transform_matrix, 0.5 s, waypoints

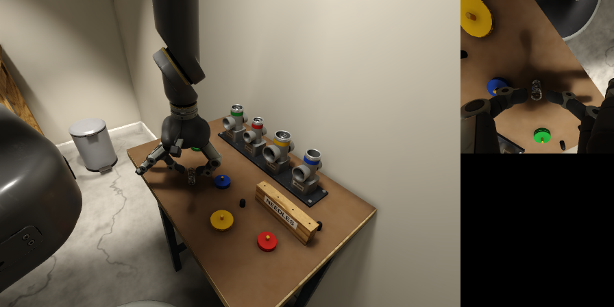R 433 64 41, 0 0 -100, -47 88 0, 29, tips 0 -27 158, 30 125 157, 0 25 160, -30 122 159. Camera 118 -279 458, 65 45 -61, 58 -81 3
matrix: -0.884 -0.468 -0.001 0.433 -0.468 0.884 0.003 0.064 0.000 0.004 -1.000 0.041; gripper: 0.029; thumb: 0.000 -0.027 0.158; index: 0.030 0.125 0.157; middle: 0.000 0.025 0.160; ring: -0.030 0.122 0.159

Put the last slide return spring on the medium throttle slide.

matrix: -0.885 -0.466 0.000 0.433 -0.466 0.885 0.003 0.064 -0.002 0.003 -1.000 0.036; gripper: 0.019; thumb: 0.000 -0.022 0.158; index: 0.030 0.124 0.158; middle: 0.000 0.020 0.160; ring: -0.030 0.125 0.157
